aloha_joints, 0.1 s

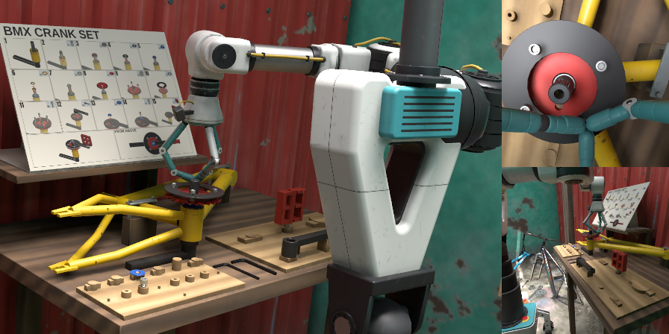R joints 99 31 -92 105 94 -90 82, 583 -63 128, 0 0 -100, 99 -14 0, 2, tips 0 -7 166, 8 3 167, -6 5 167. Torso joints 307. Base. Camera -675 800 531, 76 -61 -22, -60 -79 11
[1.720, 0.544, -1.602, 1.836, 1.635, -1.566, 1.431, 0.01, 0.000, -0.007, 0.166, 0.008, 0.003, 0.167, -0.006, 0.005, 0.167, 0.307, 0.000, 0.000, 0.000]

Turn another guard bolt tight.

[1.731, 0.544, -1.620, 1.836, 1.643, -1.551, 2.045, 0.00, 0.000, -0.002, 0.163, -0.002, 0.000, 0.162, 0.001, -0.002, 0.162, 0.308, 0.000, 0.000, 0.000]
